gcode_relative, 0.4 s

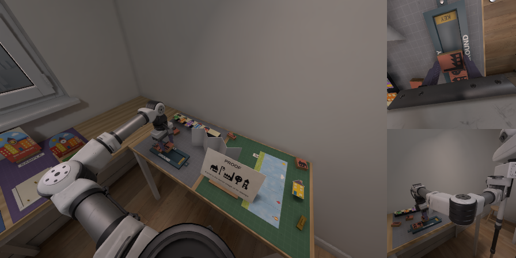R 744 78 69, -8 -11 -99, -75 66 -1, 55. Base. Camera 254 -9 592, 75 -9 -65, -11 -99 0

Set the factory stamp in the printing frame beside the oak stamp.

G91 G1 X-3.6 Y2.8 Z-5.4 A0.0 B0.4 C0.7 S44.9
